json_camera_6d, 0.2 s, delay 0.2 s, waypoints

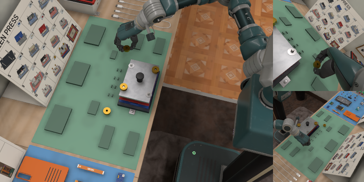R -42 -184 1243, -2 49 87, -100 3 -4, 22, tips 15 28 124, 24 65 125, 6 64 125, -10 41 57, -22 41 52. Base. Camera 1051, 2 -49 -87
{"arm": {"position": [-0.042, -0.184, 1.243], "rotation": [0.048, 0.870, -0.491, -0.999, 0.032, -0.041], "gripper": 0.022, "thumb": [0.015, 0.028, 0.124], "index": [0.024, 0.065, 0.125], "middle": [0.006, 0.064, 0.125], "ring": [-0.010, 0.041, 0.057], "little": [-0.022, 0.041, 0.052]}, "base": [0.000, 0.000, 0.000]}

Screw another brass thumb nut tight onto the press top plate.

{"arm": {"position": [-0.028, -0.152, 1.165], "rotation": [0.212, 0.854, -0.474, -0.977, 0.178, -0.117], "gripper": 0.007, "thumb": [0.016, 0.040, 0.121], "index": [0.023, 0.059, 0.124], "middle": [0.006, 0.058, 0.123], "ring": [-0.011, 0.042, 0.056], "little": [-0.021, 0.041, 0.052]}, "base": [0.000, 0.000, 0.000]}
